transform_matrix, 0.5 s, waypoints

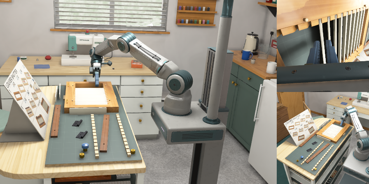R 459 -383 65, 2 70 -71, 2 71 70, 13. Base. Camera 624 1550 708, -21 -92 -33, -98 20 6
matrix: -1.000 0.020 0.019 0.459 0.028 0.711 0.702 -0.383 0.001 0.703 -0.712 0.065; gripper: 0.013
base: 0.000 0.000 0.000

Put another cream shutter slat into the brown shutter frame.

matrix: -0.858 0.435 0.274 0.530 0.514 0.746 0.423 -0.353 -0.020 0.504 -0.864 0.101
